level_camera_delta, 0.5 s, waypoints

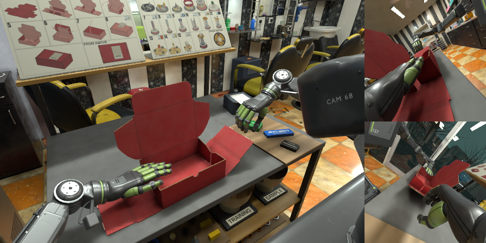R 240 416 673, -27 95 -17, -81 -32 -49, 36, tips 15 21 124, 21 73 126, 4 72 125, -13 73 121, -28 75 109. L -111 502 434, 51 84 20, -67 53 -52, 28, tips 50 -106 74, 27 -143 97, 5 -154 102, -17 -145 97, -40 -124 84. Base. Camera 1366, -2 49 87, 100 3 0

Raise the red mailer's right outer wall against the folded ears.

R494533505498500503501t500500500r500500500l500500500 L501508499498500500501t501501502m500500500r500501500l499502503 B500500500
